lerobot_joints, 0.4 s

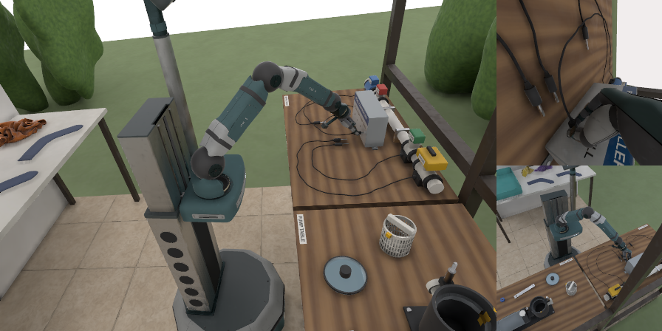R joints -40 45 85 7 -67, 610 436 56, 65 -18 -74, 1 97 -22, 2, tips 17 35 124, 16 58 126, 6 45 63. Torso joints 547. Base. Camera 366 -790 839, -17 77 -61, 99 13 -11
{"j1.pos": -40.4, "j2.pos": 44.5, "j3.pos": 85.1, "j4.pos": 7.0, "j5.pos": -67.2, "grip.pos": 2, "thumb_x.pos": 17.2, "thumb_y.pos": 35.0, "thumb_z.pos": 124.2, "index_x.pos": 16.0, "index_y.pos": 58.5, "index_z.pos": 126.0, "middle_x.pos": 6.3, "middle_y.pos": 45.1, "middle_z.pos": 62.7, "t1.pos": 547.0, "forward.pos": 0.0, "left.pos": 0.0, "turn_left.pos": 0.0}

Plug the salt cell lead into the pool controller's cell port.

{"j1.pos": -39.4, "j2.pos": 46.2, "j3.pos": 81.7, "j4.pos": 8.6, "j5.pos": -67.6, "grip.pos": 0, "thumb_x.pos": 21.5, "thumb_y.pos": 76.7, "thumb_z.pos": 100.4, "index_x.pos": 25.0, "index_y.pos": 16.5, "index_z.pos": 100.0, "middle_x.pos": 6.1, "middle_y.pos": 44.8, "middle_z.pos": 63.2, "t1.pos": 547.1, "forward.pos": -0.1, "left.pos": 0.0, "turn_left.pos": 0.0}
